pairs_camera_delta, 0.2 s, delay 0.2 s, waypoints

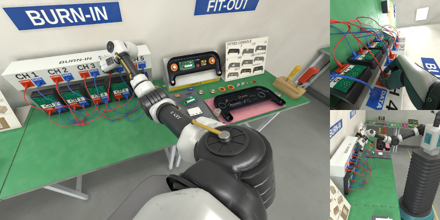R -323 -227 771, -32 0 95, -90 33 -30, 0, tips 21 37 124, 17 57 126, 6 45 62, -10 43 56, -22 41 51. Base. Head -49 49. Camera 689, 2 -65 -76

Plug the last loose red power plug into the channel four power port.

position x=+1 y=-6 z=+10 rotation rx=+0.4 ry=+0.8 rz=+0.9 thumb thumb_x=-2 thumb_y=+28 thumb_z=-14 index index_x=+6 index_y=-31 index_z=-17 middle middle_x=+0 middle_y=+0 middle_z=+1 ring ring_x=-1 ring_y=+0 ring_z=+0 little little_x=+0 little_y=+0 little_z=+0 | base forward=+0 left=+0 turn_left=+0.0
